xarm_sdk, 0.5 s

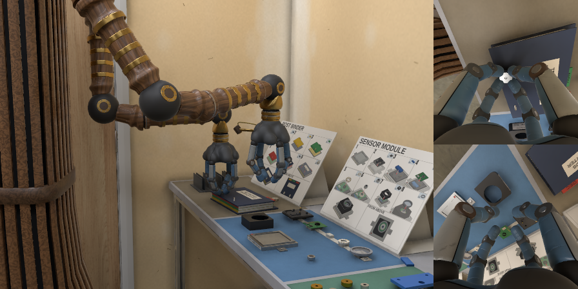R 645 -49 159, -1 1 -100, 92 39 0, 40, tips 0 -30 179, 30 0 179, 0 29 178, -30 0 179. L 501 208 51, 1 0 -100, 59 81 0, 18, tips 0 19 179, 19 0 179, 0 -19 179, -19 1 178. Base. Camera 419 -1686 525, 3 99 -16, 100 -3 0
right.set_servo_cartesian([644.6, -48.5, 159.1, -179.9, -0.8, 113.2])
right.set_gripper_position(172)
right.move_thumb(0.0, -30.0, 179.1)
right.move_index(30.1, -0.1, 178.7)
right.move_middle(0.0, 29.1, 178.4)
right.move_ring(-29.7, 0.0, 179.1)
left.set_servo_cartesian([500.7, 208.3, 51.4, 179.9, 0.5, 144.1])
left.set_gripper_position(78)
left.move_thumb(0.0, 19.0, 178.9)
left.move_index(18.8, 0.2, 178.5)
left.move_middle(-0.2, -18.6, 178.5)
left.move_ring(-19.2, 0.6, 178.1)
base.move(0.0, 0.0, 0.0)

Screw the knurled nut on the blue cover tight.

right.set_servo_cartesian([644.6, -48.6, 159.0, -179.9, -0.8, 113.2])
right.set_gripper_position(174)
right.move_thumb(0.0, -29.9, 179.2)
right.move_index(30.5, -0.1, 179.0)
right.move_middle(0.0, 29.5, 178.6)
right.move_ring(-29.3, 0.0, 179.1)
left.set_servo_cartesian([501.1, 208.3, 54.5, 180.1, 0.3, 147.0])
left.set_gripper_position(91)
left.move_thumb(0.0, 20.0, 178.9)
left.move_index(20.0, 0.2, 178.6)
left.move_middle(-0.2, -19.7, 178.6)
left.move_ring(-20.4, 0.6, 178.2)
